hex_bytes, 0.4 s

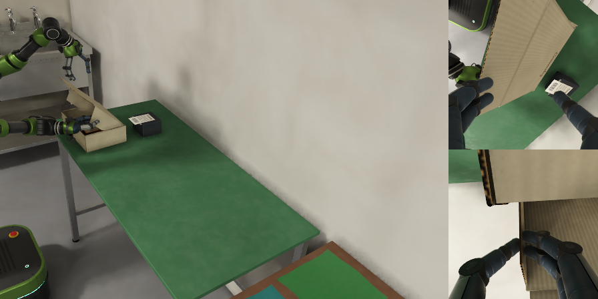R -523 922 1681, 78 0 63, -63 3 78, 0, tips 0 -9 145, 12 6 145, -12 7 147. L -612 743 1802, 22 97 -6, 52 -6 85, 80, tips 0 49 145, 12 -48 147, -12 -48 147. Base. Camera 1071, 4 52 85, 100 -9 0

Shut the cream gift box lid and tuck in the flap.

800800800800800800FFF80080080080080080080080080074986489490998CA505DE800800800800800800800800800800800800
